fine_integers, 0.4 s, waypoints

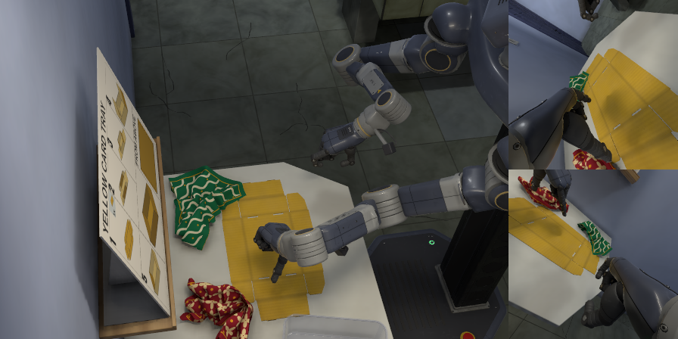R 378 -82 90, 13 0 -99, 99 0 13, 29, tips 16 16 107, 16 78 108, 6 44 74, -10 40 66, -22 39 60. L 580 159 85, 33 2 -94, -1 100 2, 72, tips 15 12 123, 15 -105 124, 6 -44 75, -10 -40 67, -22 -39 60. Base. Camera 765 977 1484, -11 -61 -79, -99 16 1
37761,-8188,9000,21502,21535,1365,2932,1611,1635,10677,1628,7758,10750,620,4375,7394,-997,4029,6599,-2153,3933,5971,58016,15909,8524,-70,27998,341,7186,1508,1229,12299,1508,-10544,12366,590,-4368,7466,-982,-3961,6666,-2157,-3863,5983,0,0,0

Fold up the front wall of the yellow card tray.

37571,-6498,8036,21483,21511,1476,2912,1637,1613,10642,1629,7771,10755,621,4376,7404,-1001,4030,6610,-2128,3935,5977,57933,15800,8675,-63,27928,387,7190,1505,1199,12309,1497,-10568,12416,600,-4330,7476,-981,-3968,6684,-2127,-3830,6044,-3,-2,-2
